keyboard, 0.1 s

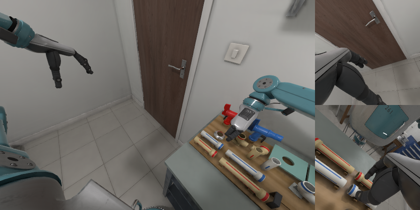R 315 395 246, 0 100 0, -82 0 -57, 21, tips 15 22 124, 16 71 125, 6 44 75. L -297 177 352, 0 100 0, -42 0 -91, 96, tips 15 12 123, 21 -106 124, 4 -106 125. Base. Head 25 42. Camera 511, 0 66 75, 100 0 0

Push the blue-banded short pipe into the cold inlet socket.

R> x1 B 2 6 0.9
